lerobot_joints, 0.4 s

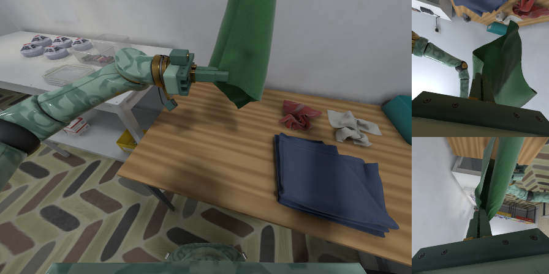R joints 126 32 -50 80 -110 106 119, 538 -104 1334, 42 70 -58, -89 19 -42, 2. L joints 86 36 -69 102 -42 42 102, 500 -39 1085, -10 -100 0, 100 -10 0, 2. Torso joints 219. Base. Head 0 52. Camera 195 0 1245, 62 0 -79, 0 -100 0
{"right_j1.pos": 126.2, "right_j2.pos": 32.1, "right_j3.pos": -50.1, "right_j4.pos": 80.2, "right_j5.pos": -110.0, "right_j6.pos": 106.4, "right_j7.pos": 118.5, "right_grip.pos": 2, "left_j1.pos": 86.2, "left_j2.pos": 36.1, "left_j3.pos": -68.7, "left_j4.pos": 102.3, "left_j5.pos": -41.8, "left_j6.pos": 41.6, "left_j7.pos": 102.4, "left_grip.pos": 2, "t1.pos": 218.9, "forward.pos": 0.0, "left.pos": 0.0, "turn_left.pos": 0.0, "pan.pos": 0.0, "tilt.pos": 51.9}

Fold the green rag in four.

{"right_j1.pos": 127.2, "right_j2.pos": 36.2, "right_j3.pos": -50.3, "right_j4.pos": 88.8, "right_j5.pos": -111.5, "right_j6.pos": 109.8, "right_j7.pos": 128.1, "right_grip.pos": 1, "left_j1.pos": 94.0, "left_j2.pos": 37.3, "left_j3.pos": -72.4, "left_j4.pos": 97.6, "left_j5.pos": -46.9, "left_j6.pos": 52.5, "left_j7.pos": 99.8, "left_grip.pos": 0, "t1.pos": 218.9, "forward.pos": 0.0, "left.pos": 0.0, "turn_left.pos": 0.0, "pan.pos": 0.0, "tilt.pos": 51.9}
